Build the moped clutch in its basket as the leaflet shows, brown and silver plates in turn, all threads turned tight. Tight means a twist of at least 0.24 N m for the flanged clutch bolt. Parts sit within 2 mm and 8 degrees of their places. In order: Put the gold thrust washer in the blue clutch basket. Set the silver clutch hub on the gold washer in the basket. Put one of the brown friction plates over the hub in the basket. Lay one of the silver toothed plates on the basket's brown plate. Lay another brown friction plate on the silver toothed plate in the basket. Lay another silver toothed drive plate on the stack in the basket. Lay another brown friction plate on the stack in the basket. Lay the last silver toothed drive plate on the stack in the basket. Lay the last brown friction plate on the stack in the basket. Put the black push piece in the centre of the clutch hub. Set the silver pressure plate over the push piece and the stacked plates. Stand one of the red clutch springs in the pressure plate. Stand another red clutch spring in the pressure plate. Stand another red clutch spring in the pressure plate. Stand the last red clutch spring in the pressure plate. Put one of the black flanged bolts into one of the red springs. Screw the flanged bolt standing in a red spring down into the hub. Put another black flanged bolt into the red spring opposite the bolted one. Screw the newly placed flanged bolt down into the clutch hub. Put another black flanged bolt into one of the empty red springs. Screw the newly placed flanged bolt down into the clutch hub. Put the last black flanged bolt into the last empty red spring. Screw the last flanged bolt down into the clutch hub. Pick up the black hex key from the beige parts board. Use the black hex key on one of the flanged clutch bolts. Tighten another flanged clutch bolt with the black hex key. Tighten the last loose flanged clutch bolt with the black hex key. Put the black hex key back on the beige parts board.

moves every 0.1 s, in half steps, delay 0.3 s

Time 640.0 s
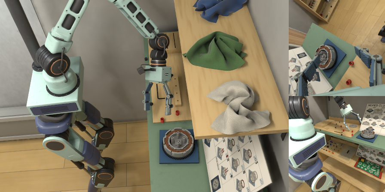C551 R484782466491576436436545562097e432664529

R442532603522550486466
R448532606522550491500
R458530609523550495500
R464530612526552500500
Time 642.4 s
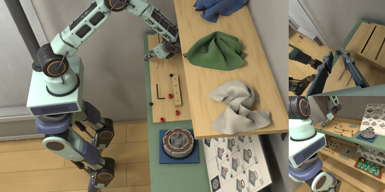C551 R478800562448570548568500574027e455686526

hold
hold
hold
hold
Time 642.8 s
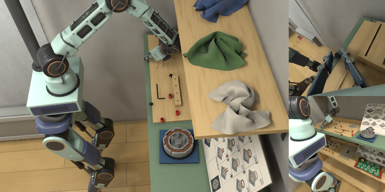C551 R476804565449571549569499573027e456687527

R493508504498498501500
hold
R490512506
R485514507498498501482
hold
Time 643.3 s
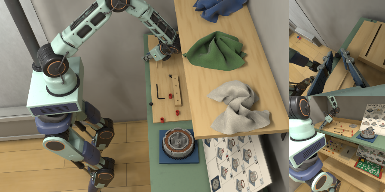C551 R476804565449571549569499573027e455687527

hold
hold
hold
hold
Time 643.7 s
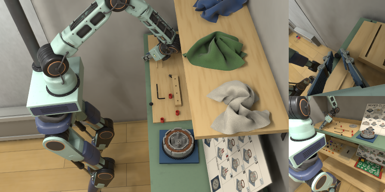C551 R476804565450571549569498573017e455686528

R493512500497500502496
R493512500497500502504
R493512500498498501500
hold
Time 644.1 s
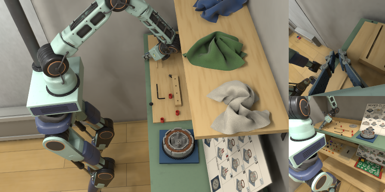C551 R475804566449571549569499573013e455687528

hold
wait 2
R496494493496504500500
R498474482492512498500
R511452453486522492500
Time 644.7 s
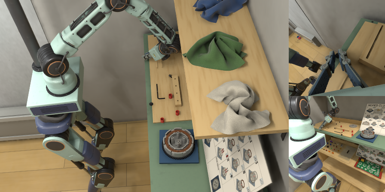C551 R475804566449571549568499573013e455687528

R520448423484530489500e454428475
R518466442489522493500
R506490480
hold
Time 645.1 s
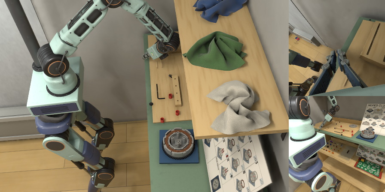C551 R476797558458576549577501564007e448675524

hold
hold
R500500500
hold
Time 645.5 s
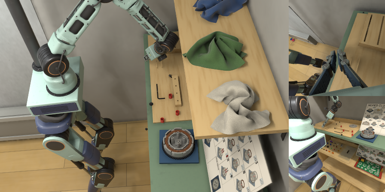C551 R477795553462578549581502559007e446673523

hold
hold
hold
hold
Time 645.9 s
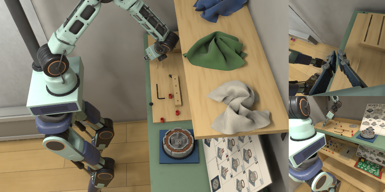C551 R477795553462578549581502559007e446673523

hold
hold
hold
hold
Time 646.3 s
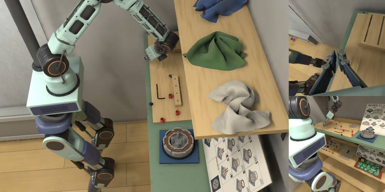C551 R477795553462578549581502559007e446673523

R501480497496502498500
R503458493493506493500
R507450477484512482500
R516452457473516472500
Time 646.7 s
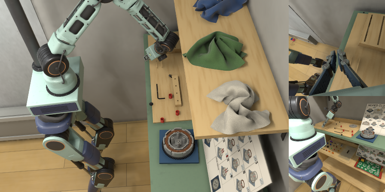C551 R477794553462579549581502559007e445672523

R527460434466522469500
R537468416465528470500
R536476404465528482500
R532480404469526496500
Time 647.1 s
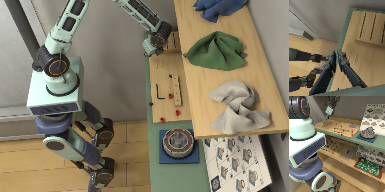C551 R480784546480590539587497550007e428658521

R521480425481518503500
R510480449488510503500
R503486475
R500496493
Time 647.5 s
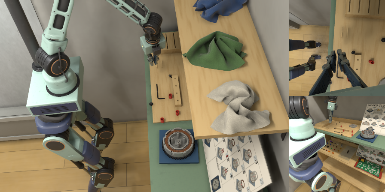C551 R486778526495598520595498532007e422654519

hold
hold
R476500499
R451500498500498500500
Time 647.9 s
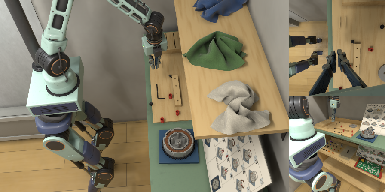C551 R487776522495598517596500530007e421654519

R424498496503494501500
R409502494503490501500
R403508492503490501500
R409512494502492503500
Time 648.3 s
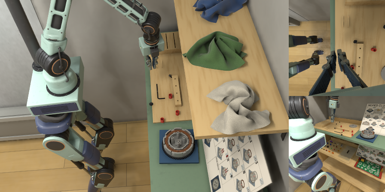C551 R480776521495598517595500531007e414650515

R431510496502494503500
R453506497
R475502497501498502500
hold
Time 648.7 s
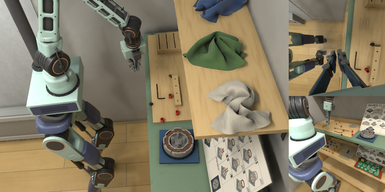C551 R460778520493598519593500537007e403645506

hold
hold
hold
R499500503
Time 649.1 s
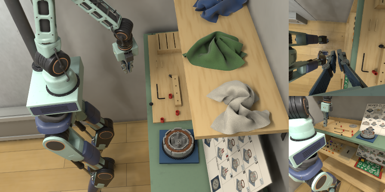C551 R455778520492598519593500538007e402645504

B500500498
R498500504500498500500 B500500496
R498500504 B500500495
R497500507500498500500 B500500495
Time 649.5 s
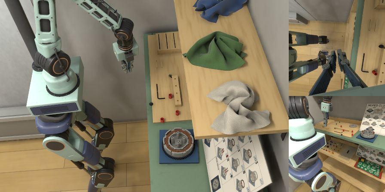C551 R455778520492598519593500538007e402645505

R498500508500496500500 B500500493
R496500509500496500500 B500500492
R496500509500496500500 B500500490
R496500512500496500500 B500500489
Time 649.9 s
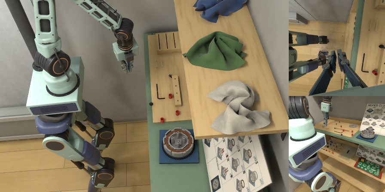C551 R455778520492598519592500538007e402645504

R495500515500496500500 B500500488
R495500515500494500500 B500500487
R494500513500494500500 B500500486
R493500516500494500500 B500500485
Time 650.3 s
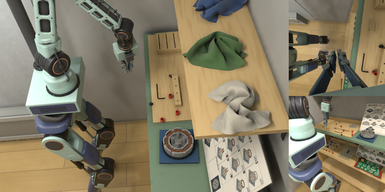C551 R455778521492598519592500538007e402645504

R493500519500494500500 B500500484
R493500519500492500500 B500500483
R491500520500492500500 B500500481
R492500521500492500500 B500500480
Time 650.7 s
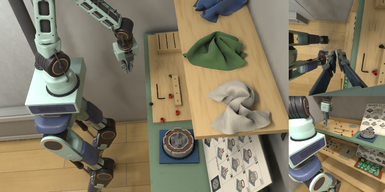C551 R455778521492598519592500538007e402645503

R492500521500492500500 B500500480
R492500521500492500500 B500500480
R491500522500492500500 B500500479
R491500522501492502500 B500500478
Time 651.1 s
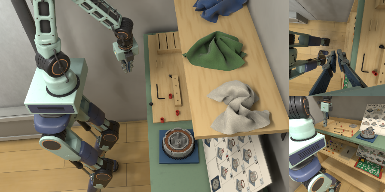C551 R455778521492598518592500539007e402645503

R490500525503490501500 B500500477
R490500525502490499500 B500500476
R490500525500490500500 B500500476
R490500525500490500500 B500500476
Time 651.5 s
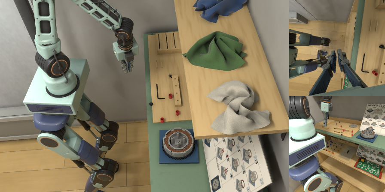C551 R455778521492598519592500539007e402645502

R490500525500490500500 B500500476
R488500526500490500500 B500500476
R488500526500490500500 B500500475
R489500528500490500500 B500500475
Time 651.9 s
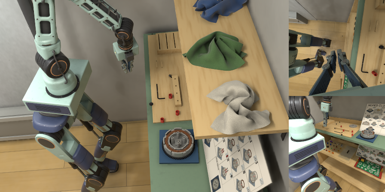C551 R455778521492598519592500539007e402645501

R490500525500490500500 B500500475
R490500525501490502500 B500500475
R488500526501490502500 B500500475
R488500526500490500500 B500500476
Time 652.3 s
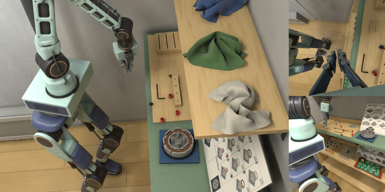C551 R455778521492598518592500539007e402645501

R490500525502490499500 B500500476
R490500525502492499500 B500500476
R490500525500492500500 B500500476
R490498525500490500500 B500500477
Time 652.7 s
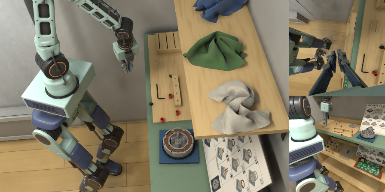C551 R455778521492598519592500539007e402645500

R490500525500490500500 B500500477
R491500522500490500500 B500500478
R491500522501492502500 B500500479
R491500522501492502500 B500500480
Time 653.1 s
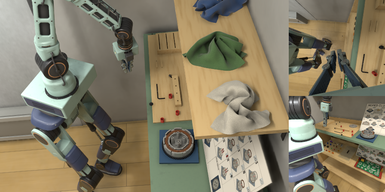C551 R455778521492598518592500539007e402645499

R492500521500492500500 B500500480
R494500520500492500500 B500500481
R493500519500492500500 B500500481
R493500519500494500500 B500500482
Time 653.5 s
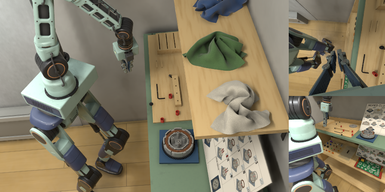C551 R455779521492598518592500539007e402645499

R492500517502494499500 B500500484
R493500516502494499500 B500500485
R493500516500494500500 B500500486
R495500515500494500500 B500500487
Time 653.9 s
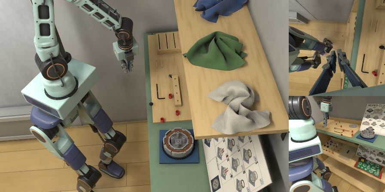C551 R455779521492598519592500539007e402645498

R496500512500496500500 B500500488
R495498510500496500500 B500500489
R496498509500496500500 B500500491
R496500509500496500500 B500500492
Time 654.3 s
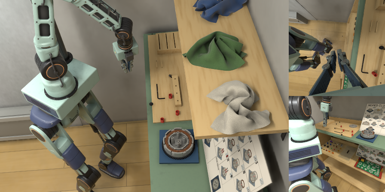C551 R455779521492598519592500539007e402645498

R497502507 B500500493
R499500506500498500500 B500500494
R499500506 B500500496
B500500497
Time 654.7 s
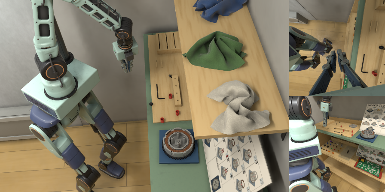C551 R455778521492598519592500539007e402645497

R498500501
hold
hold
hold
B500500498
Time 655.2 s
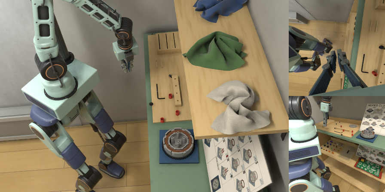C551 R455778521492598519592500539007e402645497

B500500489
B500500474
B500500459
B500500447
B500500437
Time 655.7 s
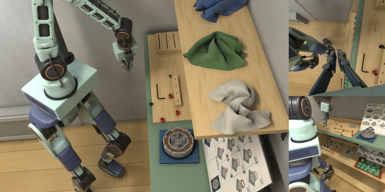C551 R456778519493598519593500536007e402645496

B500500431
B500500429
B500500430
B500500433
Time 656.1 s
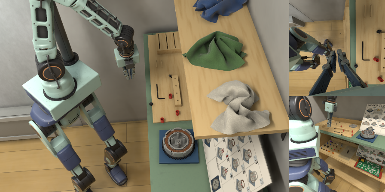C551 R459778506496598520598500520007e402645492

B500500440
B500500451
B500500465
B500500480
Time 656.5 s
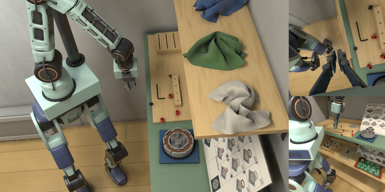C551 R459778489500598520600500499007e401645487

hold
hold
hold
hold
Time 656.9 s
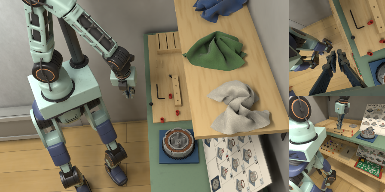C551 R458778481502598520600500490007e401645485

hold
hold
Re498500489
hold
Re497500488
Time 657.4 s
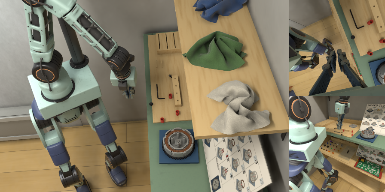C551 R459778482502598520600500490007e401645485

hold
Re496500486
hold
Re498500485
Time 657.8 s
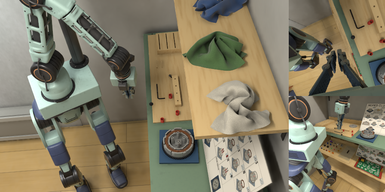C551 R458778481502598520600500490007e400645483

hold
Re498500485
hold
Re495502484
